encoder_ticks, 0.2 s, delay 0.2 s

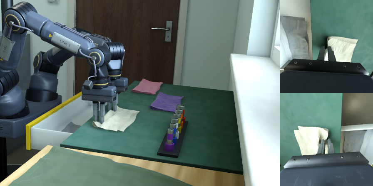R joints 10 31 0 77 -21 68 -93, 534 -343 794, 4 0 -100, -100 0 -4, 8. L joints -41 74 2 31 -18 87 -45, 535 -188 794, 3 0 -100, 100 1 3, 10. Torso joints 312. Base. Camera 913 -1481 1206, -20 95 -25, 97 22 6
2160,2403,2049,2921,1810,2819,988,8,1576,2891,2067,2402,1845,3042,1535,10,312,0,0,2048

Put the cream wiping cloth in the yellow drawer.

2159,2411,2049,2912,1810,2819,989,5,1579,2901,2067,2383,1844,3048,1529,5,312,0,0,2048
